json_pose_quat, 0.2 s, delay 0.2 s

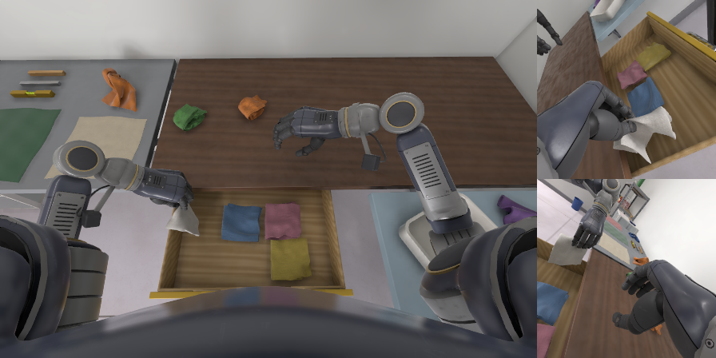R 402 -50 972, 8 38 -92, 20 90 39, 40, tips 15 19 125, 21 74 125, 4 74 125, -13 75 122, -28 77 109. L 294 231 866, 0 0 -100, -2 100 0, 0, tips 15 -38 126, 21 -54 127, 4 -50 127, -12 -47 122, -28 -49 109. Base. Head 0 63. Camera 95 1 1413, 45 0 -89, 0 -100 0
{"right": {"position": [0.402, -0.050, 0.972], "rotation": [0.021, 0.106, 0.975, 0.196], "gripper": 0.040, "thumb": [0.015, 0.019, 0.125], "index": [0.021, 0.074, 0.125], "middle": [0.004, 0.074, 0.125], "ring": [-0.013, 0.075, 0.122], "little": [-0.028, 0.077, 0.109]}, "left": {"position": [0.294, 0.231, 0.866], "rotation": [0.001, 0.011, -1.000, 0.002], "gripper": 0.000, "thumb": [0.015, -0.038, 0.126], "index": [0.021, -0.054, 0.127], "middle": [0.004, -0.050, 0.127], "ring": [-0.012, -0.047, 0.122], "little": [-0.028, -0.049, 0.109]}, "base": [0.000, 0.000, 0.000], "head": [0.001, 1.101]}

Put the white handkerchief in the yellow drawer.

{"right": {"thumb": [0.015, 0.019, 0.124], "index": [0.021, 0.075, 0.125], "little": [-0.028, 0.076, 0.109]}, "left": {"position": [0.295, 0.235, 0.836], "rotation": [0.000, 0.007, -1.000, 0.002], "thumb": [0.017, -0.062, 0.117], "index": [0.020, -0.041, 0.121], "middle": [0.004, -0.042, 0.123], "ring": [-0.012, -0.048, 0.122]}, "head": [0.000, 1.101]}
